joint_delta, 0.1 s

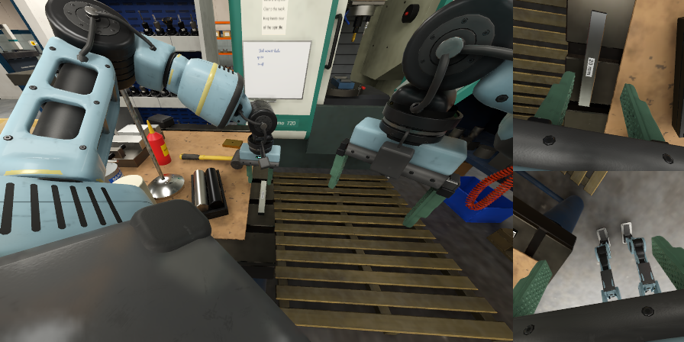R joints 130 2 -81 83 -73 102 -96, 428 58 1155, 0 0 -100, 0 -100 0, 110. L joints -18 135 26 111 -66 60 -105, 462 338 1003, 3 3 -100, -58 81 1, 51. Torso joints 447. Camera 153 59 1372, 57 54 -63, 69 -73 0

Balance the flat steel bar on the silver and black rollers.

L437494516486453469539500
